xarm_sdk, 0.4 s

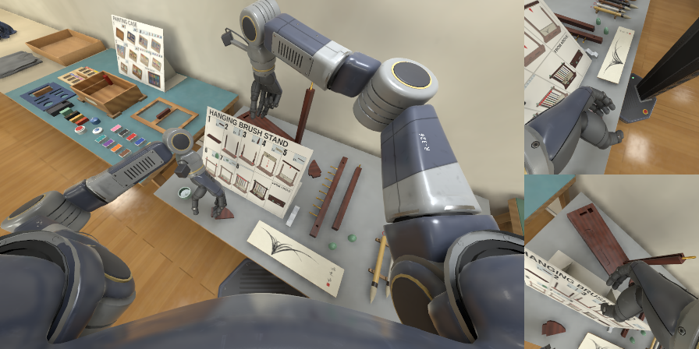R 577 16 302, -43 24 -87, 75 -44 -49, 35, tips 15 21 125, 24 71 125, 6 72 125, -10 40 66, -21 39 60. L 304 180 138, -57 31 -76, -6 91 41, 43, tips 15 -18 124, 21 -76 125, 4 -76 125, -13 -77 122, -28 -79 109. Base. Head 0 57. Camera 104 1 677, 54 0 -84, 0 -100 0
right.set_servo_cartesian([576.8, 16.1, 302.2, -150.5, 0.7, 59.7])
right.set_gripper_position(310)
right.move_thumb(15.0, 21.4, 124.6)
right.move_index(23.7, 71.4, 125.3)
right.move_middle(6.3, 71.6, 124.9)
right.move_ring(-9.7, 40.0, 66.4)
right.move_little(-21.3, 39.2, 59.9)
left.set_servo_cartesian([303.7, 180.1, 138.4, 151.6, -30.1, -161.3])
left.set_gripper_position(383)
left.move_thumb(15.4, -17.8, 124.4)
left.move_index(21.1, -76.0, 125.1)
left.move_middle(3.5, -76.0, 125.3)
left.move_ring(-12.7, -77.0, 121.7)
left.move_little(-27.6, -78.7, 109.3)
base.move(0.0, 0.0, 0.0)
head.move(0.0, 57.3)

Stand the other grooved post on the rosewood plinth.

right.set_servo_cartesian([575.7, 16.3, 298.7, -150.7, 0.3, 59.4])
right.set_gripper_position(280)
right.move_thumb(15.1, 24.5, 124.6)
right.move_index(23.7, 68.9, 125.3)
right.move_middle(6.3, 67.6, 124.9)
right.move_ring(-9.8, 40.1, 65.9)
right.move_little(-20.8, 39.4, 59.7)
left.set_servo_cartesian([303.7, 180.0, 138.4, 151.6, -30.1, -161.3])
left.set_gripper_position(384)
left.move_thumb(15.5, -17.6, 124.4)
left.move_ring(-12.7, -77.3, 121.7)
left.move_little(-27.6, -78.4, 109.2)
base.move(0.0, -0.1, 0.0)
head.move(0.0, 57.2)
